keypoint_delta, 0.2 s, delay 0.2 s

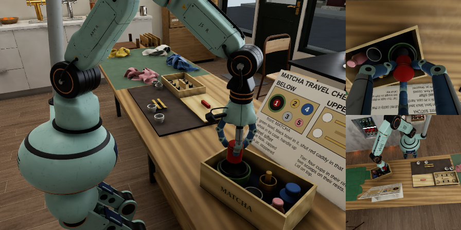R 170 438 623, 0 100 1, 14 -1 99, 38, tips 0 -26 146, 24 14 146, -24 14 146. Base. Camera 583, -1 47 88, 100 2 0

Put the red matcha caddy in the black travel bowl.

R501519499503500513499501484t500513495i482491492m518490492 B500500500
